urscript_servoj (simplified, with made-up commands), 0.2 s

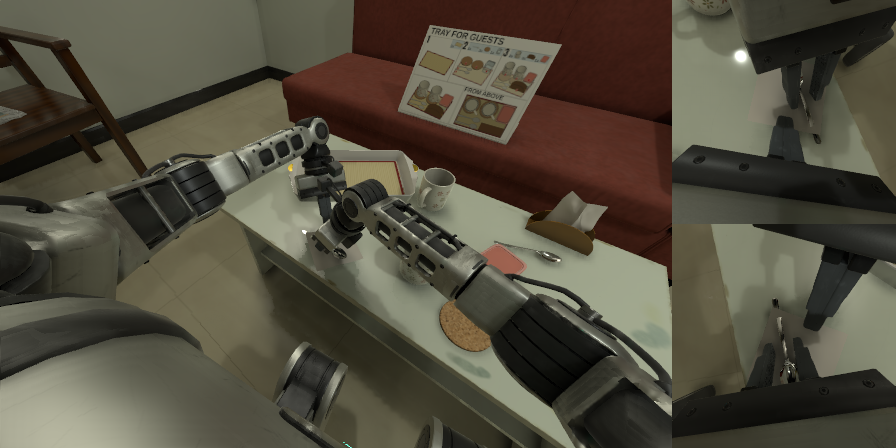R joints 55 -18 -75 53 54 -62 -14, 429 236 21, 9 45 -89, 98 -20 0, 27. L joints 54 33 -50 54 81 -102 -121, 478 258 31, -34 -36 -87, -72 69 0, 0. Torso joints 32. Base. Head 28 48. Camera 109 37 500, 59 32 -74, 47 -88 0
right: servoj([0.9606, -0.3069, -1.3048, 0.9245, 0.9477, -1.0858, -0.2418])
right: rq_move(193)
left: servoj([0.9418, 0.5823, -0.8660, 0.9440, 1.4221, -1.7843, -2.1047])
left: rq_move(255)
set_torso([0.032])
set_base([0.000, 0.000, 0.0000])
set_head([0.4923, 0.8387])

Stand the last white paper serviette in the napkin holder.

right: servoj([0.9589, -0.3135, -1.3050, 0.9079, 0.9467, -1.0772, -0.2489])
left: servoj([0.9316, 0.5805, -0.8665, 0.9467, 1.4196, -1.7743, -2.1045])
set_base([0.000, 0.000, -0.0001])
set_head([0.4902, 0.8385])
